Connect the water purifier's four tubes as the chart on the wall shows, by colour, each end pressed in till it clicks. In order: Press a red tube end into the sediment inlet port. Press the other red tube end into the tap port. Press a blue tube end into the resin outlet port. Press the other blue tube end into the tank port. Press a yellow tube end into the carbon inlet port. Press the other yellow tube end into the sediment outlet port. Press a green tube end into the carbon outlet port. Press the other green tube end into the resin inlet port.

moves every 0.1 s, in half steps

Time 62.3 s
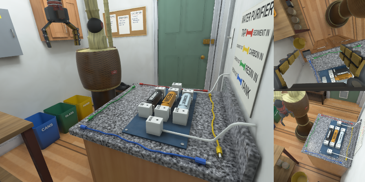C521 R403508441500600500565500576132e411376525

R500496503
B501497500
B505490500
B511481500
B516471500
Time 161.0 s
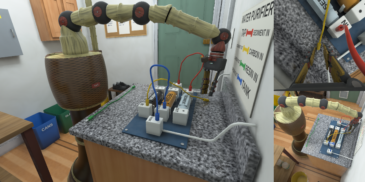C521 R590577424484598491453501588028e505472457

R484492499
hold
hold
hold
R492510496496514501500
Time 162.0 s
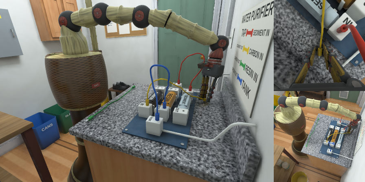C521 R587584422482598489465504594028e504477456

R488504501
hold
hold
R493494500500500497472
hold
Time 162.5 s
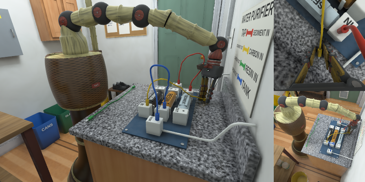C521 R587585422483598489465505594028e504476456

R493492500500500500500
R493494500
hold
hold
hold
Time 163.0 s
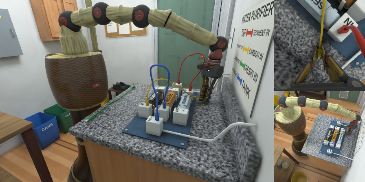C521 R587585422482598489465504594015e504476456

hold
hold
hold
hold
hold
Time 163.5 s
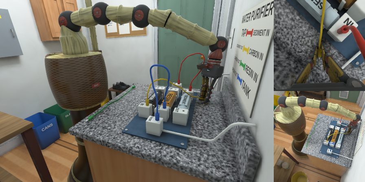C521 R587585422482598489465504594014e504476456

R496468498500498500500
R498438491500492500500
R499406468500472497500
R492400446500450500500
R486402425501434502500
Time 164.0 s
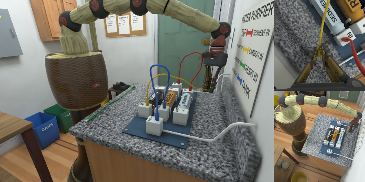C521 R587567414486598485443505582013e502461454

R477418417501424504500
R468434416494420509500
R459444420484420515500
R451454429469428519500
R445460438459438519500
